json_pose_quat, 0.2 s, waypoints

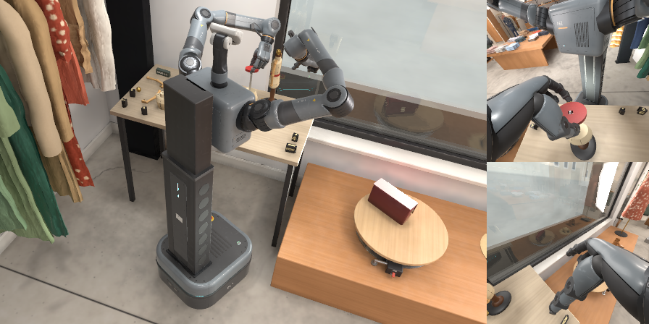R 482 -115 473, 33 38 -86, 77 -64 1, 67, tips 17 -10 123, 29 103 124, 6 44 75, -13 40 67. L 464 179 341, -28 27 -92, 62 78 4, 29, tips 17 -15 123, 26 -76 125, 6 -45 63, -14 -42 56. Base. Camera -967 -1007 1428, 57 47 -68, 69 -72 8
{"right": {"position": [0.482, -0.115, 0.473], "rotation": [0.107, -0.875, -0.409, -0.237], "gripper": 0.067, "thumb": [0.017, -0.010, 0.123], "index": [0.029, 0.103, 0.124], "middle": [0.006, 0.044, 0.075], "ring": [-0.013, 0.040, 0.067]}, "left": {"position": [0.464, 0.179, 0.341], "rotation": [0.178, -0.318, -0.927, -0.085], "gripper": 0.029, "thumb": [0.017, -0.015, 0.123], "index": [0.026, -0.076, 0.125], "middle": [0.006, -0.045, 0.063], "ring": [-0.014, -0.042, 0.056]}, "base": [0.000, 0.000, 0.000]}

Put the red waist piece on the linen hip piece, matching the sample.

{"right": {"position": [0.483, -0.115, 0.473]}, "left": {"position": [0.464, 0.179, 0.323], "rotation": [0.180, -0.321, -0.925, -0.089], "gripper": 0.014, "thumb": [0.020, -0.027, 0.122], "index": [0.025, -0.065, 0.123], "middle": [0.006, -0.045, 0.064], "ring": [-0.013, -0.042, 0.056]}}
